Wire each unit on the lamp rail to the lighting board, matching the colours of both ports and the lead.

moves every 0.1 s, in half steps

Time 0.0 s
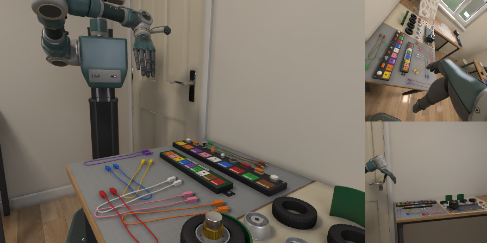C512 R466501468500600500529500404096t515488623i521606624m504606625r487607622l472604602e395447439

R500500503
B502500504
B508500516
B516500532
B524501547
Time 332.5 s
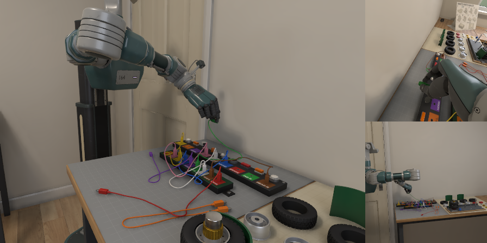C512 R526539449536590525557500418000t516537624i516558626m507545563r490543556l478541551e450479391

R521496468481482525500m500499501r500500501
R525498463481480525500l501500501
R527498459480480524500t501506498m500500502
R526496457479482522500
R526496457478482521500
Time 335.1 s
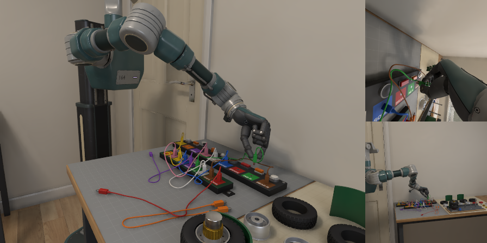C512 R549554403484572432598501479000t516537624i516557625m507545565r490543557l478542552e471472409

R492504489t501508498i501493498
R485510479500502497500i501492498m500500499
R483516475
R485516482498500497500r500500499
R491516491t499508498l500500499
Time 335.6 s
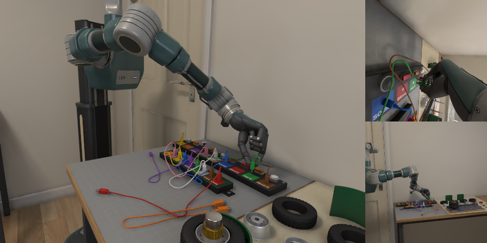C512 R546557398485572432598499478000t516537624i516558626m507545564r490543557l478542552e468473405

R497516500
R500512503
R500508503t500509497i501491497
R500504503
R500504503
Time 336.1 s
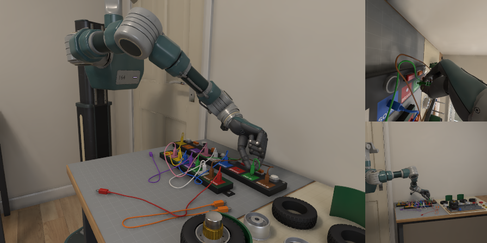C512 R546560398485572432598499478000t515538624i516558626m507545564r490543556l478542551e468475406

R500506503
Rt501509497i502489496m499500499
R497504502t502511497i502487496
Rt502513496i502486495m500500499
Rt502515495i503484494
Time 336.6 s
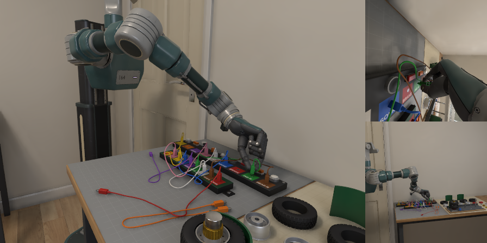C512 R546560398486572432598499478000t514538624i516558626m506545563r490543556l478542551e469476406

Rt502517494i503482493
R498502501503502500500t503518493i504481492
R494500499517500496500
R493498497530500494500t503518493
R492496496538500491500i499481492r499501499
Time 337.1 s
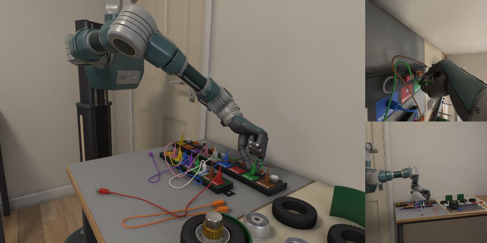C512 R546560398488581443597499478000t514539624i521557626m507545563r490543556l478542551e465475402

R493498497539500490500
R494496495538500491500
R495496496539500492500
R496496498540500491500
R496496498539500490500
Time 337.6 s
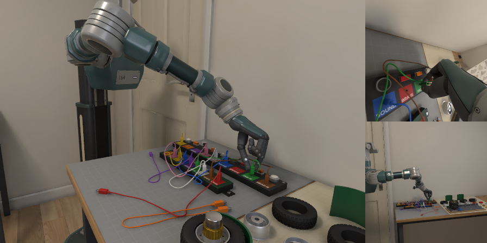C512 R546560398496597475597498477000t513538624i516557626m507545563r489543556l478542551e453476393

R495498496538498491500
R496498498536498492500
R497498500523500494500
hold
hold
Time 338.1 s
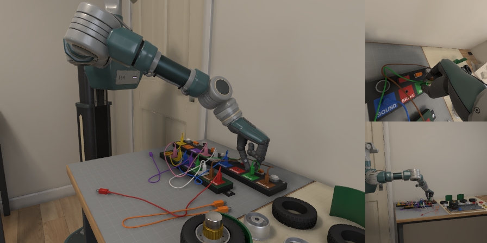C512 R545560397501600495597498477000t513538624i516557626m507545563r489543556l478542551e447478389

hold
hold
R501500504495500503500
R502502506489500508500
R500504507486500508500
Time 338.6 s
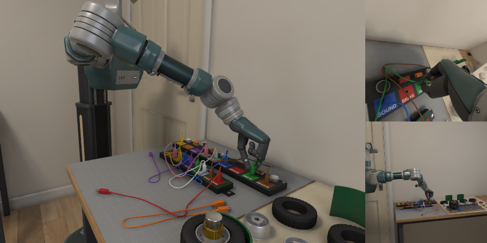C512 R546560398498599490597500477000t513538624i516557626m507545563r489543556l478542551e449477390

R500504507487500506500
R498506504
R498508501
hold
hold
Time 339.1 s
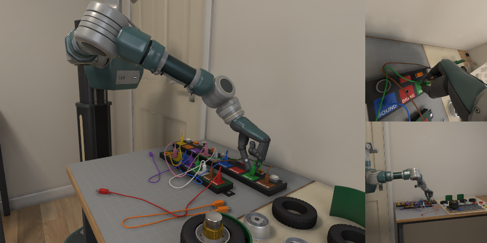C512 R546560398496599486597501477000t512539624i516557626m507545563r489543556l478542551e451477391

hold
R496506505t505520492i504479491
R496508505
R498502504t504514495i503487494
R498502504t502496502i499503502m499499512r501497510l501497509
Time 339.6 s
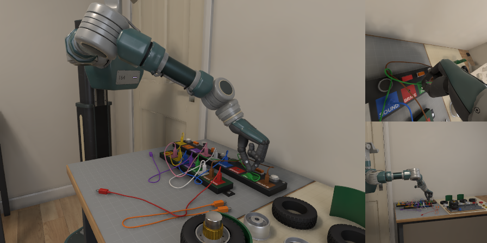C512 R545562398496599486597501477000t513544623i520551624m507545563r490543556l478541551e451477391

Rt502499502i498500502
R498502501t501500502i497498501r500498508
R498502501t502503501i500494499m500500502
R500498503t502505500i501494498
Rt502506498i501494498
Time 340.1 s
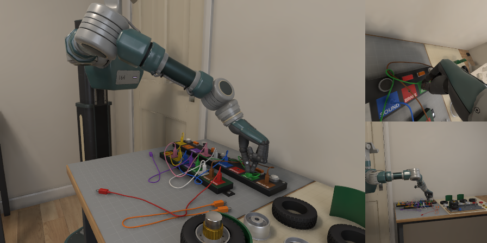C512 R545562398496599486597501477000t513541625i516552626m506543574r490540566l478539560e451478391

Rt503514495i503486495m500500498r500501498l501501498
Rt504521491i504478491m500500497r500500497l501500497
Rt504522490i504476489m500500497r500500497l501500497
Rt505523490m500500497r500500497l501500497
Rt506524491i504478489m500500497r500500497
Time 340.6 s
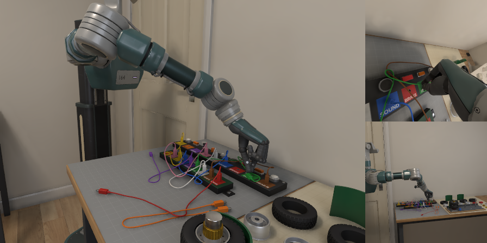C512 R545562398496599486597501477000t511543624i517549625m506544570r490540562l479539556e451477391

Rm500500497r500500497l500500498
Rm500500497r500500497l500500498
Rm500500497l500501498
Rm500500497r500501497l500501498
Rm501500497l500501498
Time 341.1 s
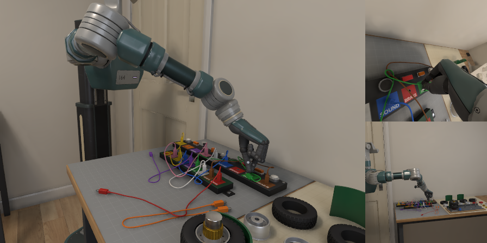C512 R545562398496599486597501477000t510543625i517549625m506544565r490541558l479540553e451477391

Rm500501498
R500498503m500501498r500501499l500501499
Rl500501499
Rr499502499l500501499
hold
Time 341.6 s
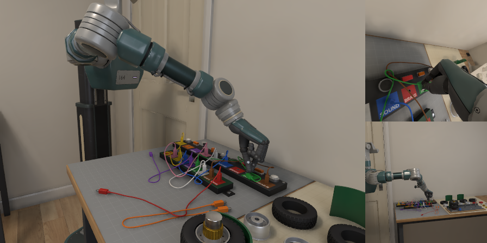C512 R545562398496599486597501477000t510543625i517549625m506545563r490542556l478542551e451477391

hold
hold
hold
hold
hold
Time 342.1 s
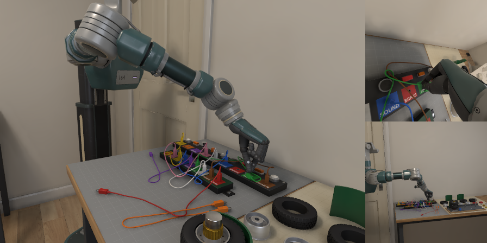C512 R545562398496599486597501477000t510543625i517549625m506545563r490543556l478542551e451477391

hold
hold
hold
hold
hold
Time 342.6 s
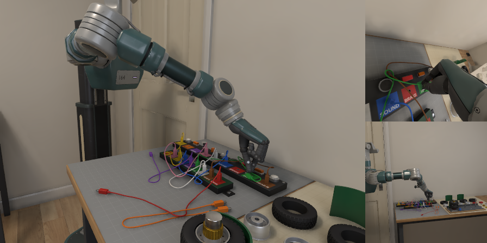C512 R545562398496599486597501477000t510543625i517549625m506545563r490543556l478542551e451477391

hold
hold
hold
hold
hold
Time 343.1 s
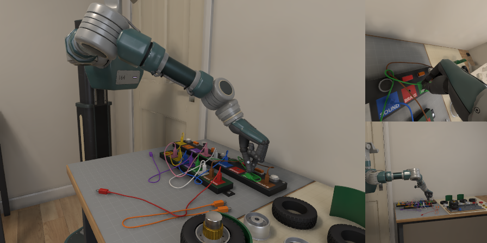C512 R545562398496599486597501477000t510543625i517549625m506545563r490543556l478542551e451477391

hold
hold
hold
hold
hold
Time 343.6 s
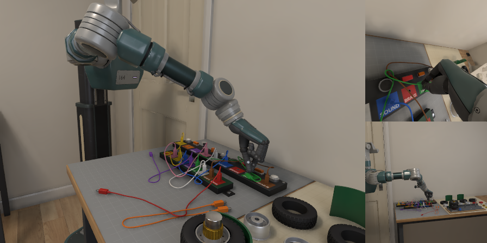C512 R545562398496599486597501477000t510543625i517549625m506545563r490543556l478542551e451477391

hold
R500490503t506519492i503482491m500500501r500500501l500500501
R500482503t506506497i501495497m500500504r500500503l501498503
R501474504493500500500t505492500i499508500m500498508r500498508l501498504
R500472507485502503500t504488500i498512500m500500507r500498508l501498507
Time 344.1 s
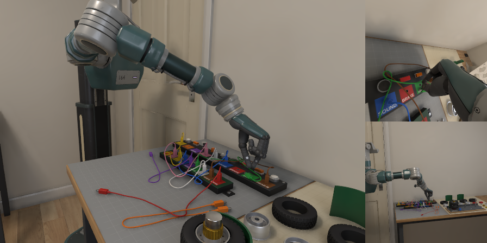C512 R546558398496598483597500477000t514540624i517554625m506543569r490541562l478540554e451476391

R506470515476502507500m500500506
R509472520468502510500m500499503r500499503
R512476524464502511500i499502500m500500502l500500502
R513484522462502509500m500500501
R513490522464504508500
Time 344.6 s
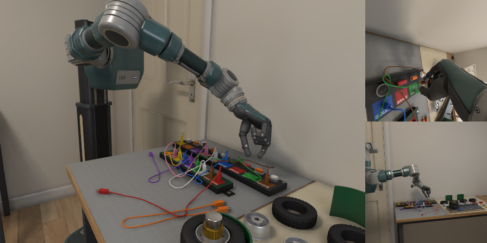C512 R548552402488590457597501475006t515532624i515562625m506544574r490540566l478539560e461470399

R511496519467504509500
R509498516474502508500
R505500511482500505500
R502500506490500502500
hold
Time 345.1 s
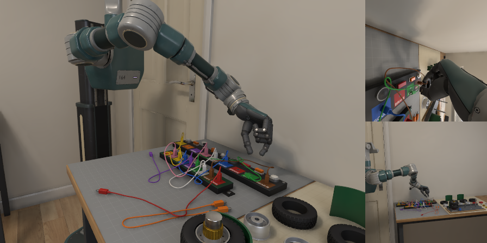C512 R550551404482578440596501473006t515532624i515562625m506544574r490540566l478539560e470470408

hold
R496494501502504499500
R493490497503508498500
R491482494508516497500
R489480491511524495500
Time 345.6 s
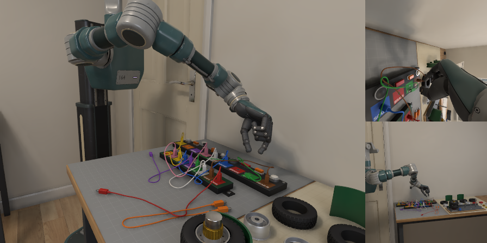C512 R548549403479581445594501465006t515532624i515562625m506544574r490540566l478539560e469469407

R488480489514530492500
R485486486514532492500
R483490483516534491500
R480496482516536491500
R480498485515536490500
